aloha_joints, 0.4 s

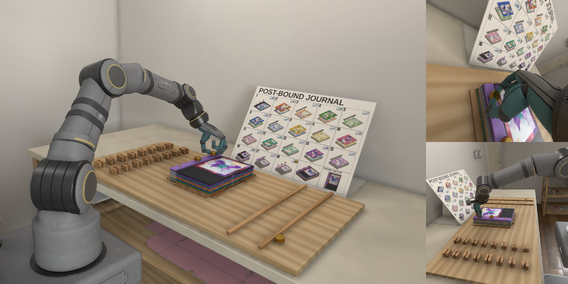R joints -35 38 -30 75 -16 54 71, 599 60 889, -1 2 -100, 65 -76 -2, 8, tips 16 25 90, 15 52 92, 5 38 53. Torso joints 440. Base. Camera -265 -634 1254, 75 60 -28, 64 -77 5
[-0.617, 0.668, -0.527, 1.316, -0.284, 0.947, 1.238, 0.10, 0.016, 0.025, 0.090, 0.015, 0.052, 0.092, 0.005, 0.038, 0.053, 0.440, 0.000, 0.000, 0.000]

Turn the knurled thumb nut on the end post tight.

[-0.548, 0.995, -0.597, 0.783, -0.148, 1.527, 1.682, 0.00, 0.015, 0.034, 0.087, 0.017, 0.042, 0.087, 0.005, 0.038, 0.053, 0.440, 0.000, 0.000, 0.000]
